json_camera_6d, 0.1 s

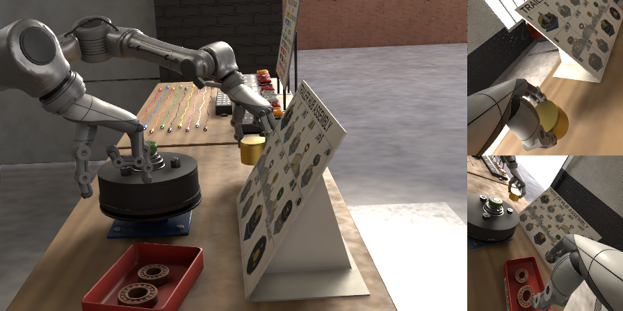R -177 38 878, 5 95 30, 87 -19 46, 53, tips 11 4 134, 16 98 135, 7 47 80, -11 43 71. L 50 -26 1427, 5 95 30, -86 -11 49, 60, tips 12 -13 134, 26 -89 135, 7 -89 135, -11 -47 60. Base. Camera 487, -4 -95 -30
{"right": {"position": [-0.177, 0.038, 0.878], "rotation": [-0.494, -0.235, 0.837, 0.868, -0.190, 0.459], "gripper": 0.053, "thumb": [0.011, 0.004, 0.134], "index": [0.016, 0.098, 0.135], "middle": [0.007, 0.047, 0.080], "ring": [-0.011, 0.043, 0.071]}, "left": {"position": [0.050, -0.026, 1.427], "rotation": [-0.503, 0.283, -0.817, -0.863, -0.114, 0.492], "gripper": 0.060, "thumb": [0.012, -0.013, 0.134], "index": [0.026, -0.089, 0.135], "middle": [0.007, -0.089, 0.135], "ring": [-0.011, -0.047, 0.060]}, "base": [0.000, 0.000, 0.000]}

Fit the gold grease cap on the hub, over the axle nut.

{"right": {"position": [-0.177, 0.038, 0.878], "rotation": [-0.494, -0.235, 0.837, 0.868, -0.191, 0.458], "gripper": 0.053, "thumb": [0.011, 0.004, 0.134], "index": [0.016, 0.099, 0.135], "middle": [0.007, 0.047, 0.080], "ring": [-0.011, 0.043, 0.071]}, "left": {"position": [0.024, -0.067, 1.384], "rotation": [-0.525, 0.280, -0.804, -0.850, -0.122, 0.513], "gripper": 0.045, "thumb": [0.016, -0.060, 0.120], "index": [0.024, -0.064, 0.131], "middle": [0.006, -0.066, 0.129], "ring": [-0.011, -0.047, 0.060]}, "base": [0.000, 0.000, 0.000]}
